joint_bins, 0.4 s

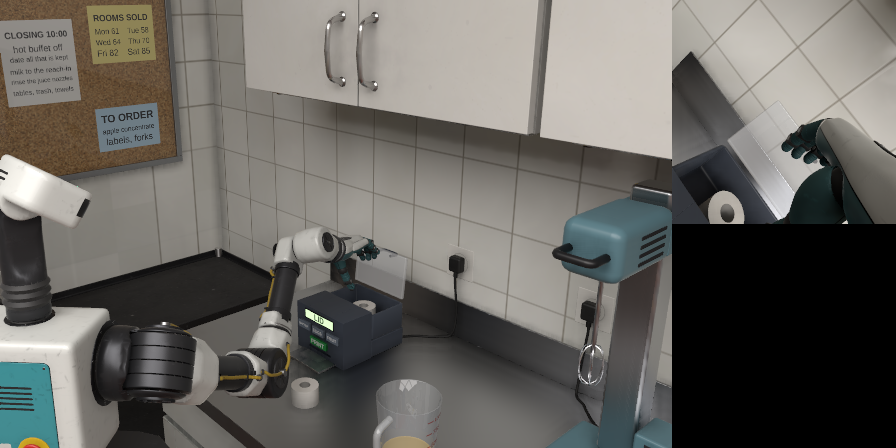R joints 55 17 74 -12 -65 9, 694 -454 196, 35 -35 -87, 84 -30 46, 82, tips 15 -1 124, 21 95 126, 4 95 125, -13 96 121, -28 96 106. Torso joints 326. Camera -867 -512 840, 95 7 -32, 7 -100 0

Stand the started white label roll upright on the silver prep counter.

125 141 138 182 118 63 216 128 128 128 128 128 128 128 128 128 128 128 128 128 128 128 128
